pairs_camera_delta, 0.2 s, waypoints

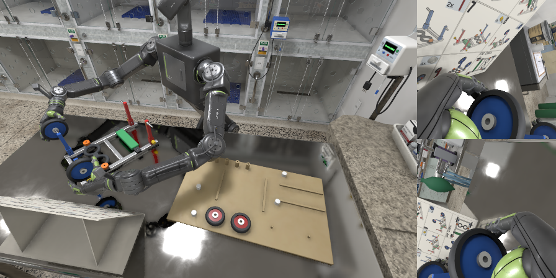R -658 -46 908, 71 48 -51, -61 78 -11, 94, tips 15 -6 124, 24 105 125, 6 102 126, -10 43 56, -22 42 51. L -440 113 746, -68 -49 55, 63 -77 9, 93, tips 15 8 123, 24 -100 125, 6 -100 126, -10 -43 55, -22 -42 51. Base. Camera 725, 1 -73 -69

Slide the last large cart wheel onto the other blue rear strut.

R: position x=+7 y=+5 z=-4 grip=-14 thumb thumb_x=+1 thumb_y=+25 thumb_z=+2 index index_x=-1 index_y=-9 index_z=+3 middle middle_x=+1 middle_y=-11 middle_z=+1 ring ring_x=+0 ring_y=+0 ring_z=+0 little little_x=+0 little_y=+0 little_z=+0 | L: position x=-7 y=-5 z=+5 rotation rx=+0.1 ry=-0.4 rz=-0.2 grip=-14 thumb thumb_x=+2 thumb_y=-24 thumb_z=+3 index index_x=-1 index_y=+15 index_z=+2 middle middle_x=+0 middle_y=+11 middle_z=+1 ring ring_x=+0 ring_y=+0 ring_z=+0 little little_x=+1 little_y=+1 little_z=+1 | base forward=+0 left=+0 turn_left=+0.0
